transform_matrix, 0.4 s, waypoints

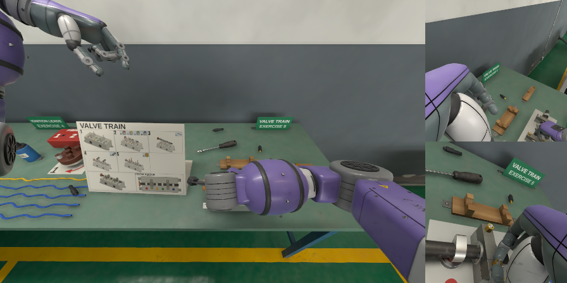R 375 -62 108, 4 -2 -100, 86 -50 5, 0, tips 17 35 106, 19 55 108, 7 45 63, -10 42 56. L 462 223 488, -41 -49 -77, -77 64 0, 25, tips 15 -19 125, 15 -75 125, 6 -43 74, -10 -40 66. Base. Head 0 42. Camera 116 0 576, 74 0 -67, 0 -100 0
right matrix: 0.505 0.862 0.041 0.375 0.863 -0.504 -0.023 -0.062 0.001 0.048 -0.999 0.108; gripper: 0.000; thumb: 0.017 0.035 0.106; index: 0.019 0.055 0.108; middle: 0.007 0.045 0.063; ring: -0.010 0.042 0.056
left matrix: -0.495 -0.769 -0.405 0.462 -0.595 0.640 -0.486 0.223 0.633 0.000 -0.774 0.488; gripper: 0.025; thumb: 0.015 -0.019 0.125; index: 0.015 -0.075 0.125; middle: 0.006 -0.043 0.074; ring: -0.010 -0.040 0.066
base: 0.000 0.000 0.000
head: -0.001 0.739

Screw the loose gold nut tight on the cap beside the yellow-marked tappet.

right matrix: 0.248 0.968 0.041 0.376 0.969 -0.248 -0.011 -0.062 0.000 0.042 -0.999 0.109; gripper: 0.003; thumb: 0.017 0.033 0.106; index: 0.018 0.058 0.109
left matrix: -0.495 -0.769 -0.405 0.461 -0.595 0.640 -0.486 0.224 0.633 0.000 -0.774 0.488; middle: 0.006 -0.043 0.075
head: -0.002 0.738
